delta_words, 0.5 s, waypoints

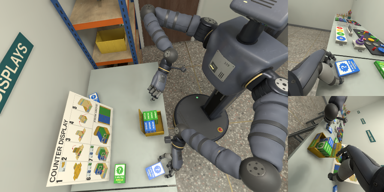R -24 662 390, -55 83 -4, -6 -9 -99, 44, tips 15 7 124, 15 87 125, 6 44 74, -10 40 66, -21 39 59. L 12 804 26, -66 71 -26, -37 0 93, 44, tips 15 -6 124, 15 -87 126, 6 -43 74, -10 -40 66, -22 -39 59. Base. Camera 829, -9 87 49, 99 11 0

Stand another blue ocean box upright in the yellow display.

R right 0 close 1t500500500i500500500m500500499r500501500l500500500 L down 7 close 11t501490500i500512500m500500501r500500501l501500500 B500500500
